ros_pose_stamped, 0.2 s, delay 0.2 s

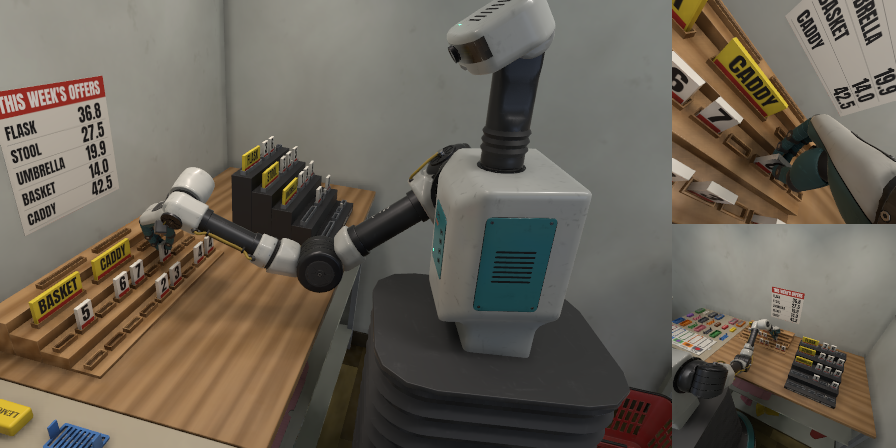R 678 -259 79, 1 -31 -95, 98 -18 7, 5, tips 15 36 125, 24 55 126, 6 56 125, -10 40 65, -22 39 59. Base. Camera 253 622 619, 2 -90 -44, -99 -6 9
pose: {position: {x: 0.6784, y: -0.2587, z: 0.0790}, orientation: {x: 0.763, y: 0.627, z: -0.096, w: 0.126}}
gripper: {position: 0.0046}
thumb: {thumb_x: 0.0146, thumb_y: 0.0360, thumb_z: 0.1249}
index: {index_x: 0.0237, index_y: 0.0554, index_z: 0.1258}
middle: {middle_x: 0.0065, middle_y: 0.0559, middle_z: 0.1254}
ring: {ring_x: -0.0100, ring_y: 0.0401, ring_z: 0.0654}
little: {little_x: -0.0216, little_y: 0.0395, little_z: 0.0591}
base: {forward: 0.0000, left: 0.0000, turn_left: 0.000}

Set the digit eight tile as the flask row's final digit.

pose: {position: {x: 0.6770, y: -0.2676, z: 0.1015}, orientation: {x: 0.763, y: 0.627, z: -0.097, w: 0.125}}
gripper: {position: 0.0000}
thumb: {thumb_x: 0.0165, thumb_y: 0.0484, thumb_z: 0.1204}
index: {index_x: 0.0221, index_y: 0.0498, index_z: 0.1234}
middle: {middle_x: 0.0057, middle_y: 0.0516, middle_z: 0.1229}
ring: {ring_x: -0.0099, ring_y: 0.0399, ring_z: 0.0602}
little: {little_x: -0.0202, little_y: 0.0395, little_z: 0.0549}
base: {forward: -0.0002, left: 0.0003, turn_left: 0.000}
